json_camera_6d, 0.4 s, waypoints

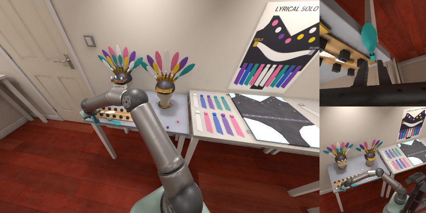R -504 69 788, -46 35 82, -66 48 -58, 19. Base. Head -27 40. Camera 612, 0 -77 -64
{"arm": {"position": [-0.504, 0.069, 0.788], "rotation": [0.595, 0.804, -0.011, -0.661, 0.481, -0.576], "gripper": 0.019}, "base": [0.000, 0.000, 0.000], "head": [-0.472, 0.697]}

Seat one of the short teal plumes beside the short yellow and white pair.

{"arm": {"position": [-0.523, 0.085, 0.822], "rotation": [0.572, 0.819, 0.038, -0.655, 0.485, -0.579], "gripper": 0.019}, "base": [0.000, 0.000, 0.000], "head": [-0.472, 0.697]}
